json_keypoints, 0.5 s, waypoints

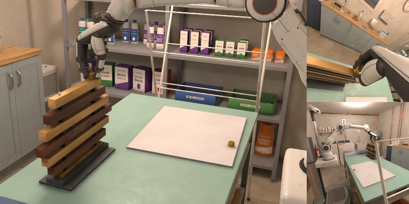R 839 -44 311, 0 2 -100, 96 -29 0, 15, tips 20 47 176, 34 84 178, 9 84 178, -14 59 81, -31 59 73. Base. Camera 221 1047 664, 32 -88 -34, -94 -35 2
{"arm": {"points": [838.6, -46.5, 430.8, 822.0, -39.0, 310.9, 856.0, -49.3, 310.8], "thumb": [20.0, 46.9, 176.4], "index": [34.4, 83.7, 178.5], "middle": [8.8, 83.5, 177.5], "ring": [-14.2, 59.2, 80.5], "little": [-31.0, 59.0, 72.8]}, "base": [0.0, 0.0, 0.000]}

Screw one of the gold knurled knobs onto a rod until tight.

{"arm": {"points": [840.3, -42.4, 430.6, 834.9, -32.8, 310.7, 846.4, -49.8, 310.5], "thumb": [22.9, 56.9, 173.6], "index": [33.1, 78.6, 177.1], "middle": [8.6, 79.6, 175.8], "ring": [-14.6, 60.8, 79.8], "little": [-30.6, 59.2, 71.8]}, "base": [0.0, 0.1, 0.000]}
